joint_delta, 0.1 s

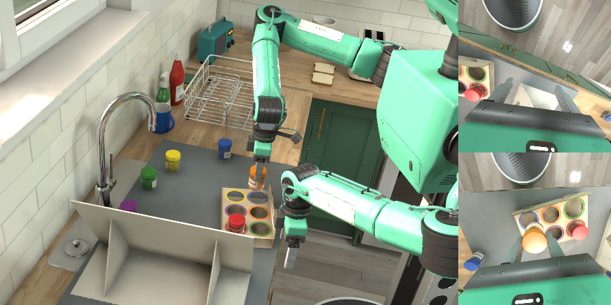R joints 100 35 -112 116 -90 72 -83, 497 -120 167, 1 0 -100, 29 96 0, 47. L joints 99 46 -111 117 88 -74 58, 508 199 165, 1 0 -100, 20 98 0, 90. Torso joints 779. Base. Camera 935 1098 1071, -23 -81 -55, -97 21 9

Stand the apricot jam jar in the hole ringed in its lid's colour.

R489436509471504493496489 L500500500500500500501500 B500500500
